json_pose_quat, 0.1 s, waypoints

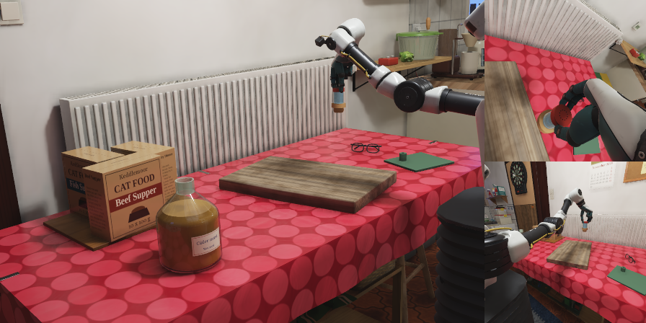R 720 -252 339, -1 2 -100, 75 -66 -2, 33, tips 13 22 124, 24 70 125, 6 70 125, -10 43 56, -22 42 51. Base. Camera -352 1335 623, 68 -68 -27, -72 -69 -6
{"arm": {"position": [0.720, -0.252, 0.339], "rotation": [0.010, -0.911, -0.413, 0.002], "gripper": 0.033, "thumb": [0.013, 0.022, 0.124], "index": [0.024, 0.070, 0.125], "middle": [0.006, 0.070, 0.125], "ring": [-0.010, 0.043, 0.056], "little": [-0.022, 0.042, 0.051]}, "base": [0.000, 0.000, 0.000]}

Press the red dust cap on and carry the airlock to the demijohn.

{"arm": {"position": [0.720, -0.250, 0.340], "rotation": [0.007, -0.911, -0.413, 0.005], "gripper": 0.018, "thumb": [0.018, 0.057, 0.112], "index": [0.021, 0.054, 0.120], "middle": [0.006, 0.055, 0.119], "little": [-0.021, 0.042, 0.051]}, "base": [0.004, 0.035, 0.112]}
